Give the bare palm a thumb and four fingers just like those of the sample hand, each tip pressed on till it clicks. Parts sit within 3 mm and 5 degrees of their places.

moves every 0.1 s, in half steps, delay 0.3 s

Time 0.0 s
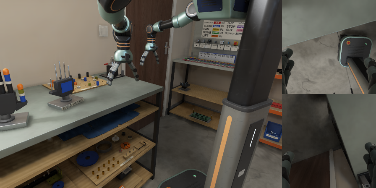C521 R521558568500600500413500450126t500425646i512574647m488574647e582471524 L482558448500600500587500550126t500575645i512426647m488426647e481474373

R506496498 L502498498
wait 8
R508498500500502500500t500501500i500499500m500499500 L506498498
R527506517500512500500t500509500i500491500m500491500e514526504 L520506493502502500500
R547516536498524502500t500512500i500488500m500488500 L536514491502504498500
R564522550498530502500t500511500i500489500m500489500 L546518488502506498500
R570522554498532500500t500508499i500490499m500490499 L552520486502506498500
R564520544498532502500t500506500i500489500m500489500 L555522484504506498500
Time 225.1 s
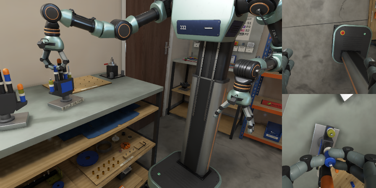C521 R405546440493600504402492516007t500486629i512507631m488513631e475501481 L605590410500600500435500576126t500575645i512426647m488426647e673520450

Rt500495500i500505500m500504500
Rt500494500i500511500m500505500
Rt500497500i500508500m500503499
Rt500499500
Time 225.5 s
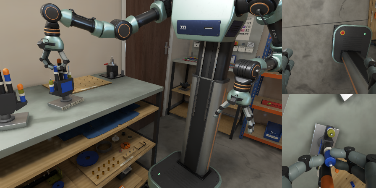C521 R405546441493600504402492516014t500482630i512511631m488516631e475501481 L605590410500600500435500576126t500575645i512426647m488426647e673520450

hold
R501492502t500501500
R500466504500502500500
R498438508
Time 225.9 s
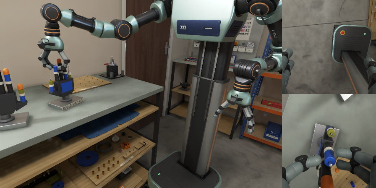C521 R405546441493600504402492516022t500479630i512519631m488519631e475501482 L605590410500600500435500576126t500575645i512426647m488426647e673520450

R492428523500506500500
R488434539500510500500
R485460555497514499500
R484488565497516499500
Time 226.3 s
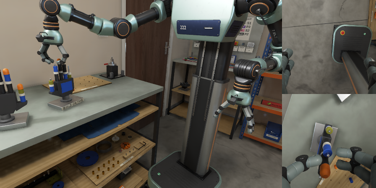C521 R404536442493600504402492518022t500480629i512519631m488519631e473498482 L605590410500600500435500576126t500575645i512426647m488426647e673520450

R485522578499516498500
R490548579499516498500
R496570581499516498500
R501580573497514499500
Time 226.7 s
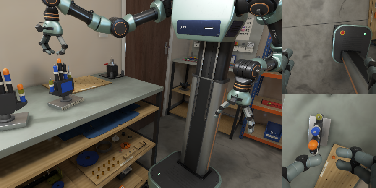C521 R401533455494600503404493529022t500480629i512519631m488519631e470500490 L605590410500600500435500576126t500575645i512426647m488426647e673520450

R506590570497514499500
R507592565498512501500
R509594564500510500500
R510592561500508500500
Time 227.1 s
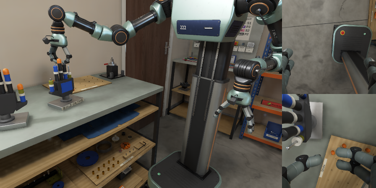C521 R400547469495600503408494538022t500480629i512519631m488519631e471508501 L605590411500600500435500576126t500575645i512426647m488426647e673520450

R509584557500508500500
R510574550
R509560541497504499500
R505544529
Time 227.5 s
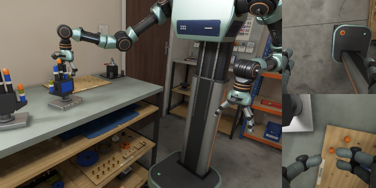C521 R402569484495600503411494545022t500480629i512519631m488519631e476519515 L605590411500600500435500576126t500575645i512426647m488426647e673520450

R503522517
hold
R503498498501500502500
R503496498
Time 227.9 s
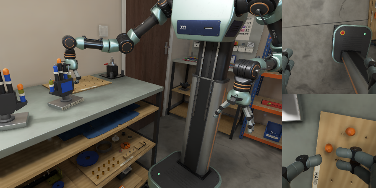C521 R403579490496600502412495547022t500480629i512519631m488519631e478521520 L605590411500600500435500576126t500575645i512426647m488426647e673520450

hold
hold
hold
R501518502
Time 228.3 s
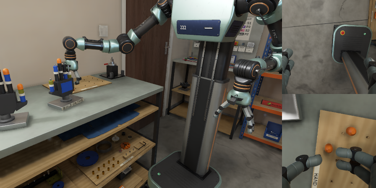C521 R403579490495600502412495547022t500480629i512519631m488519631e479521520 L605590410500600500435500576126t500575645i512426647m488426647e673520450

R501538502
R502544499
R502534499
R502524499
R503514501
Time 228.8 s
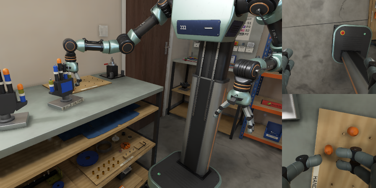C521 R403585490496600502412495547022t500480629i512519631m488519631e479522519 L605590411500600500435500576126t500575645i512426647m488426647e673520450

R503506501
hold
hold
hold
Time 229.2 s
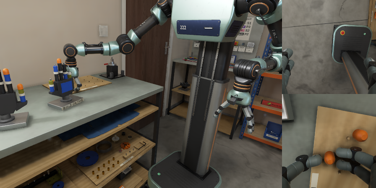C521 R403590490495600502412495547022t500480629i512519631m488519631e479522518 L605590410500600500435500576126t500575645i512426647m488426647e673520450

hold
Rt500504500i500495500m500496500
Rt500505500m500495500
R502498499i500494500m500495500
Rt500503500i500494500m500495500
Rt500503500i500494500m500495500
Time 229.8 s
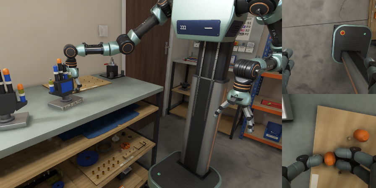C521 R403590490495600502412495547016t500483629i512516631m488517631e479522517 L605590411500600500435500576126t500575645i512426647m488426647e673520450

Rt500498500i500494499m500498500
Rt500503497i500497497m500497498
Rt500509494i500494495m500493496
Rt500510494m500493496
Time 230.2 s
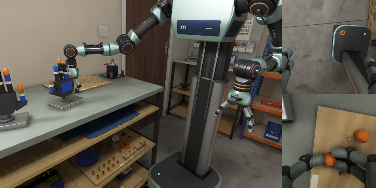C521 R403590490495600502412495547010t500485630i512510632m488513631e479522517 L605590410500600500435500576126t500575645i512426647m488426647e673520450

Ri500495497
R501494502t500509495i500493497m500492496
R503476501
R502456499m500491496
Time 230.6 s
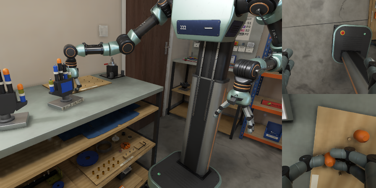C521 R403590490495600502412495547008t500486628i512510630m488512630e479522517 L605590411500600500435500576126t500575645i512426647m488426647e673520450

R502434492500498500500
R502420483
R499408470500496500500
R498402460500492500500t500510494i500493496m500491494
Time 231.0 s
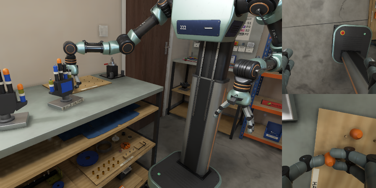C521 R403582489495600502411495546008t500486629i512509630m488512631e479522519 L605590411500600500435501576126t500575645i512426647m488426647e673520450

R499404450502490499500t500512494i500492496m500489494
R499406445501488502500
R498408441501488502500i500491495
R497410439501488502500t500512493m500488493
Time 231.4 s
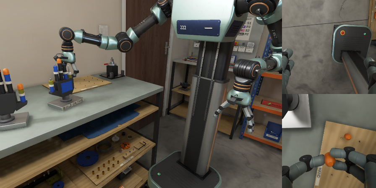C521 R402563481495600502409494542008t500486629i512509630m488512631e476517514 L605590411500600500435501576126t500575645i512426647m488426647e673520450

R498414432500486500500
R500420428501484502500
R503424420501484502500
R509438419501484502500
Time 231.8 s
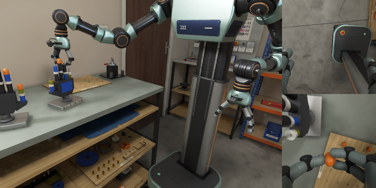C521 R401544468494600502406493533008t500486629i512510631m488512631e472510503 L605590410500600500435501576126t500575645i512426647m488426647e673520450

R515456418501484502500
R521480424501486502500
R522498437499490503500
R518506451
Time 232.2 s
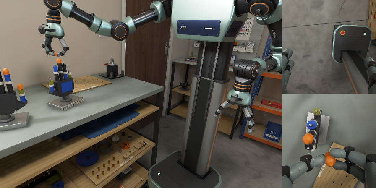C521 R402532451492600502403492521008t500486629i512510631m488512631e471500488 L605590410500600500435500576126t500575645i512426647m488426647e673520450

R509506476500498500500
R505500493
hold
hold
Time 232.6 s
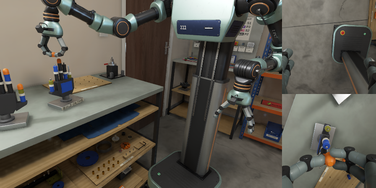C521 R405532440491600502402491517008t500486629i512510631m488512631e474498481 L605590410500600500435500576126t500575645i512426647m488426647e673520450

R502518503
R504534502
R504536502
R503524501
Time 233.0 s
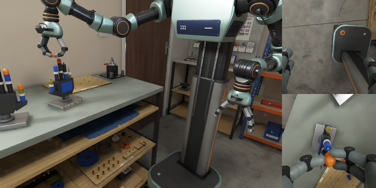C521 R405534441491600502402491517008t500486629i512510631m488512631e474498481 L605590410500600500435500576126t500575645i512426647m488426647e673520450

R503510501
R503502501
hold
Ri500491496m500487492
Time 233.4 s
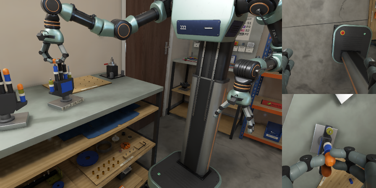C521 R406539441492600502402491517008t500486629i512510631m488512631e475501482 L605590410500600500435500576126t500575645i512426647m488426647e673520450

R501498502
R501502502
R501504502
R501506502
R503508501
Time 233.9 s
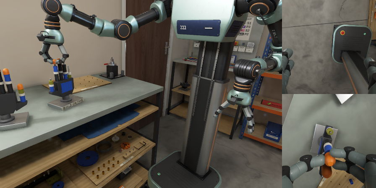C521 R406540441492600502402491517007t500486629i512509631m488512631e475501482 L605590410500600500435500576126t500575645i512426647m488426647e673520450

R503510501
R503510501t500513493i500490495m500486491
R503514501
R503516501
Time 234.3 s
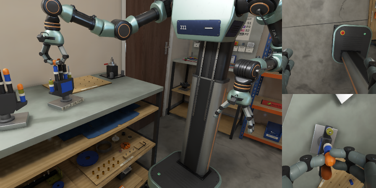C521 R405540441491600502402491517007t500486629i512509631m488512631e475501482 L605590410500600500435500576126t500575645i512426647m488426647e673520450

R503518501
R503520501
R501522502
R501524502
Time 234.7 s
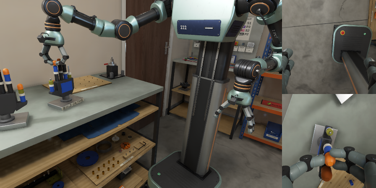C521 R405541441491600502402491517007t500486629i512509631m488512631e475501482 L605590410500600500435500576126t500575645i512426647m488426647e673520450

R503520501
R503524501
R501528502
R498502501500500500500t500513492i500489493m500487494
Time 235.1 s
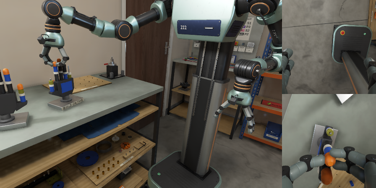C521 R405542441491600501402491517008t500486629i512509631m488513630e475502482 L605590411500600500435500576126t500575645i512426647m488426647e673520450

R500500500
hold
R500502500
hold
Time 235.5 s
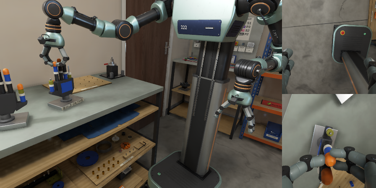C521 R405542441491600501402490517007t500486629i512509631m488513630e475502482 L605590410500600500435500576126t500575645i512426647m488426647e673520450

hold
R503498501
R503496501
Rt500512493i500490494m500488494
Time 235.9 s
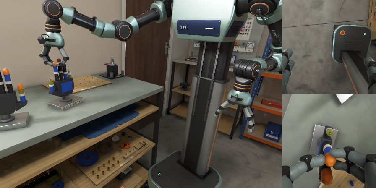C521 R405542441490600502402490517007t500486629i512509631m488513630e475502482 L605590410500600500435500576126t500575645i512426647m488426647e673520450

R503496501500500500500t500510494i500492495m500490495
hold
hold
hold
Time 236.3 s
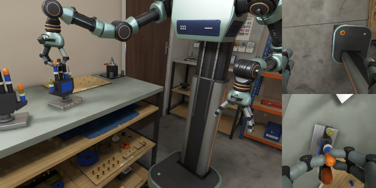C521 R405542441491600502402491517007t500486629i512509631m488513631e476502482 L605590410500600500435500576126t500575645i512426647m488426647e673520450

hold
R503494501
hold
R502494499
Rt500512493i500491494m500489494
Rt500513492i500490493m500488493
Ri500489493m500487493
R503498501
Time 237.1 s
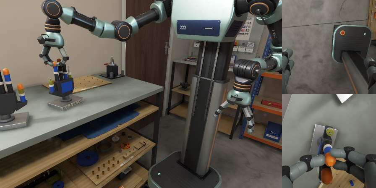C521 R405542441491600502402491517007t500486629i512509631m488513631e475502482 L605590411500600500435500576126t500575645i512426647m488426647e673520450

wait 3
Rt500508495i500493496m500492496
Rt500501499i500499499m500498499
Rt500499500i500501500m500501500
Rt500497500i500503500m500503500
Rt500496500i500504500m500504500
Rt500494501i500509500m500506500
Rt500496500m500506499
